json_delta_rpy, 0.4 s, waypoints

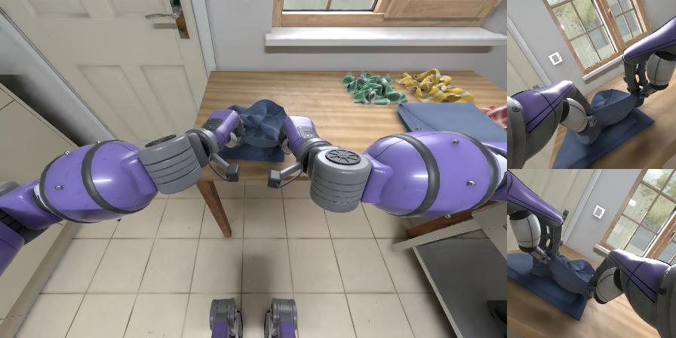R 490 -74 897, 48 14 -87, 88 1 48, 0, tips 12 45 122, 17 55 125, 3 55 125, -13 49 121. L 502 36 901, 43 -24 -87, -86 18 -48, 0, tips 16 -47 122, 19 -59 126, 4 -55 124, -12 -51 122. Base. Head 0 54. Camera 182 0 1213, 58 0 -81, 0 -100 0

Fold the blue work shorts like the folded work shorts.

{"right": {"position": {"x": 44.0, "y": -3.3, "z": 58.3}, "rotation": {"roll": 0.0, "pitch": 4.2, "yaw": 0.0}, "thumb": {"thumb_x": 6.2, "thumb_y": 21.6, "thumb_z": -10.9}, "index": {"index_x": 2.4, "index_y": -18.1, "index_z": -7.8}, "middle": {"middle_x": 1.3, "middle_y": -7.4, "middle_z": -3.8}, "ring": {"ring_x": 0.0, "ring_y": 0.5, "ring_z": 0.0}}, "left": {"position": {"x": 43.3, "y": -3.0, "z": 58.5}, "rotation": {"roll": 1.0, "pitch": 4.1, "yaw": 0.0}, "thumb": {"thumb_x": 2.7, "thumb_y": -20.9, "thumb_z": -11.0}, "index": {"index_x": 1.1, "index_y": 18.8, "index_z": -7.7}, "middle": {"middle_x": 0.1, "middle_y": 6.4, "middle_z": -3.4}, "ring": {"ring_x": 0.0, "ring_y": -0.3, "ring_z": 0.0}}, "base": {"forward": -0.1, "left": 0.0, "turn_left": 0.0}}
